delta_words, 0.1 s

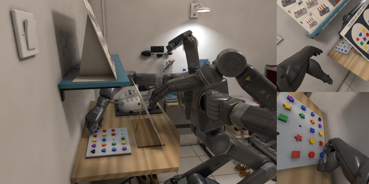R -234 501 926, -20 98 6, -36 -1 -93, 17, tips 17 24 106, 18 68 108, 6 43 74, -10 41 66, -22 39 60. L 101 236 581, -26 96 9, 91 28 -30, 96, tips 15 12 123, 21 -106 124, 4 -106 125, -13 -107 122, -28 -104 102. Base. Camera 514, 0 29 96, 100 1 0

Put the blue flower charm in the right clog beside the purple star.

R left 1 down 5 away 1 tipaway 0 close 5t500502500i500495500m500500500r500500499l500500500 L right 0 tipaway 0 B500500500
